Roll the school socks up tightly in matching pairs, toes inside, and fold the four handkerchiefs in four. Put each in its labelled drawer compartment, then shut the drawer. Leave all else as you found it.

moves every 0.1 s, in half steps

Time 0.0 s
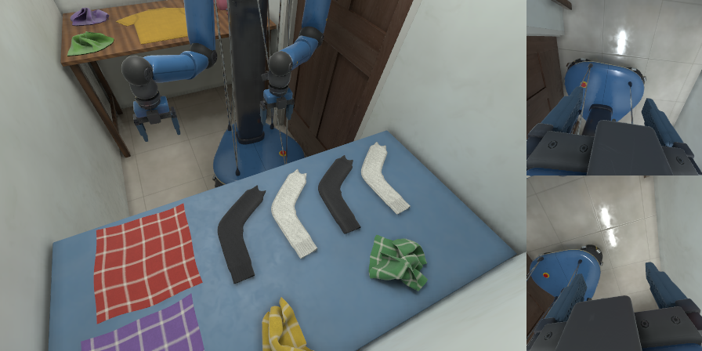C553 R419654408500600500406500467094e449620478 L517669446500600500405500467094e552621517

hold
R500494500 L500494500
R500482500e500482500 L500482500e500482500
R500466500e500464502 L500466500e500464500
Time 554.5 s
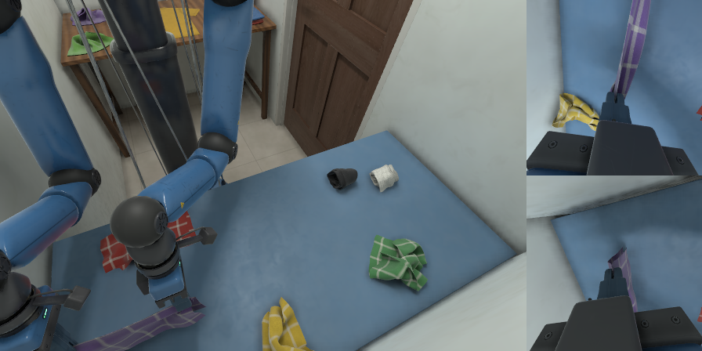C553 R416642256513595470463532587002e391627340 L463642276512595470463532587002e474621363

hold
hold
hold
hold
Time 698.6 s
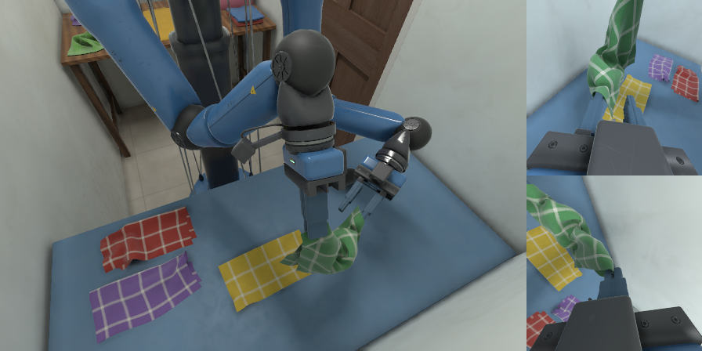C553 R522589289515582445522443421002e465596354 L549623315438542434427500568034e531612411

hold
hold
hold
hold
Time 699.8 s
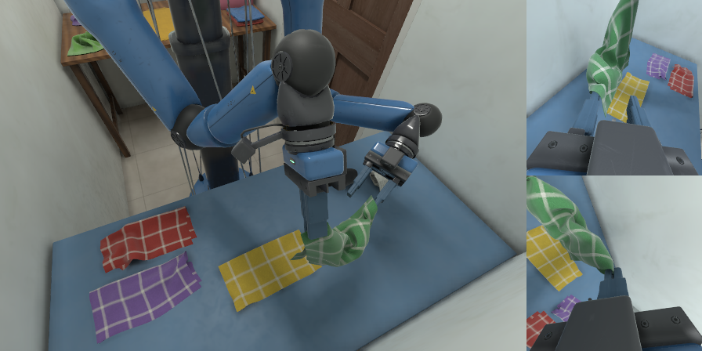C553 R522589289515582445522443421002e465596354 L556618322438542434427500568044e532612411

R500500500 L531504532496506505500
L532514530494508506500
L529520527494506504500
L525526524494504504500
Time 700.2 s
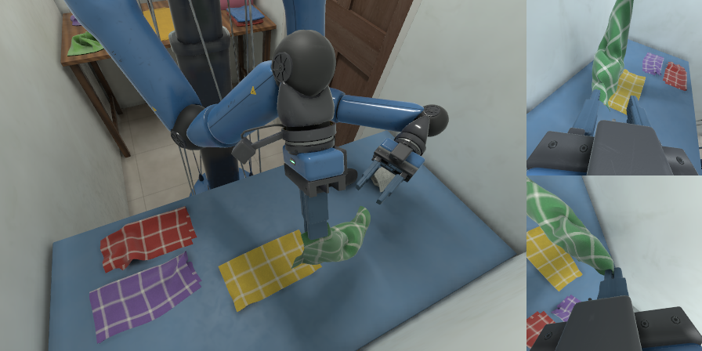C553 R522589289515582445522443421002e465596354 L562621328434537435430500571044e535611411

L519526518496504505500
L512520513
L506510506500502500500
hold
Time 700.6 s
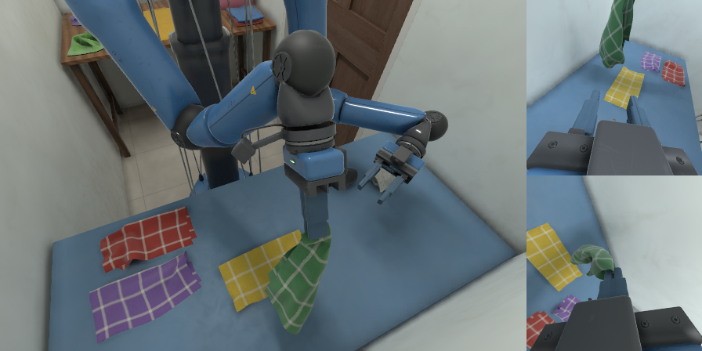C553 R522589289515582445522443421002e465596354 L565625331432534436432500573044e537611410

hold
hold
hold
hold
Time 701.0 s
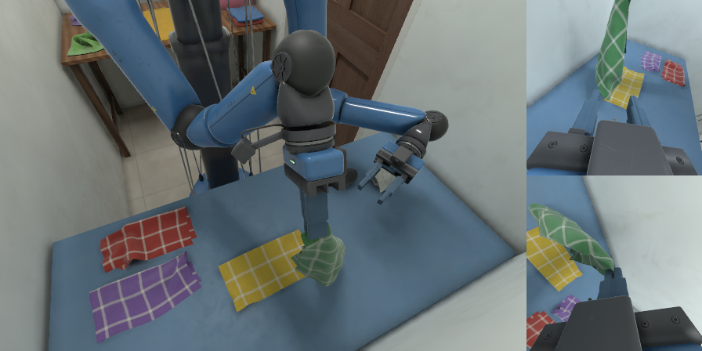C553 R522589289515582445522443421002e465596354 L565625331432535436432500573044e537611410

hold
hold
hold
hold
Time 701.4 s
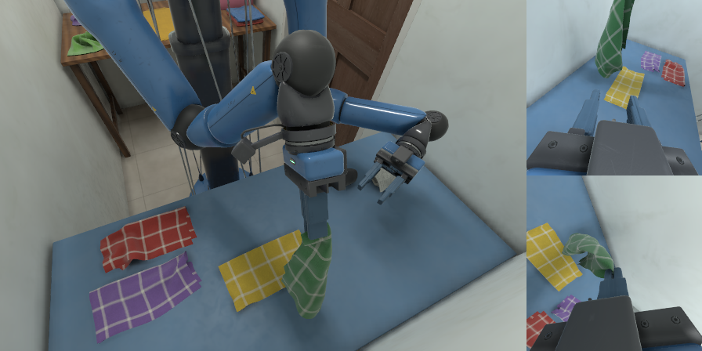C553 R522589289515582445522443421002e465596354 L565625331432535436432500573044e537611410

hold
hold
hold
hold
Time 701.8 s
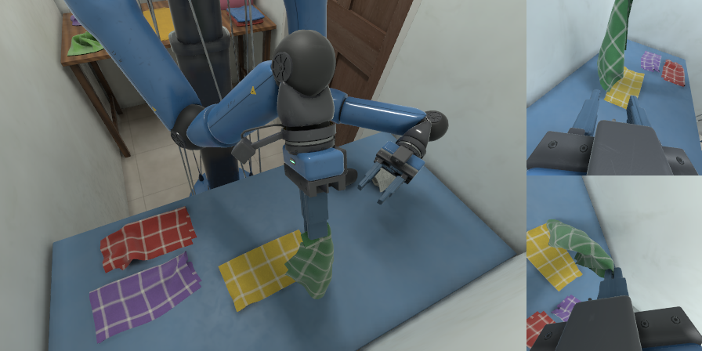C553 R522589289515582445522443421002e465596354 L565625331432535436432500573044e537611410

hold
hold
hold
hold
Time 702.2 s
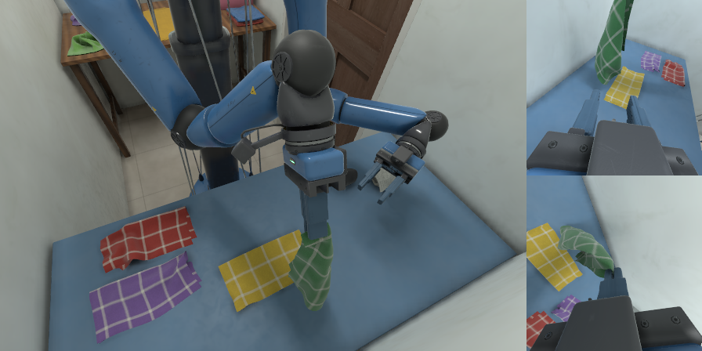C553 R522589289515582445522443421002e465596354 L565625331432535436432500573044e537611410

hold
hold
hold
hold
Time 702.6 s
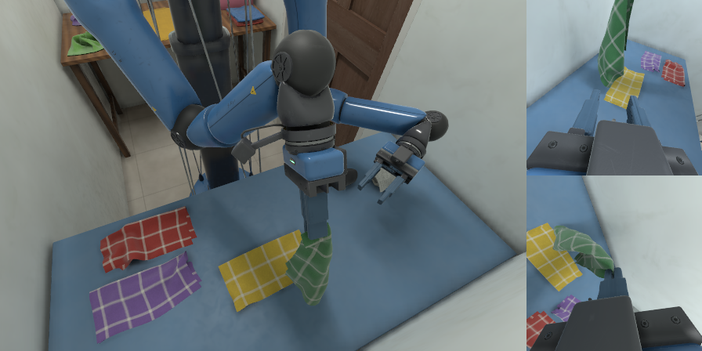C553 R522589289515582445522443421002e465596354 L565625331432535436432500573044e537611410

hold
hold
hold
hold
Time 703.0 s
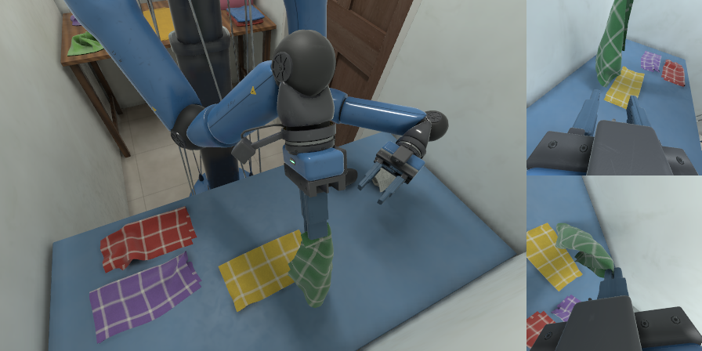C553 R522589289515582445522443421002e465596354 L565625331432535436432500573044e537611410

hold
hold
hold
hold
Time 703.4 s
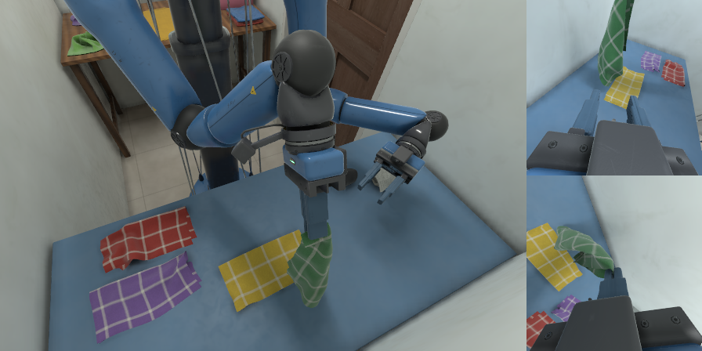C553 R522589289515582445522443421002e465596354 L565625331432535436432500573044e537611410

hold
hold
hold
hold
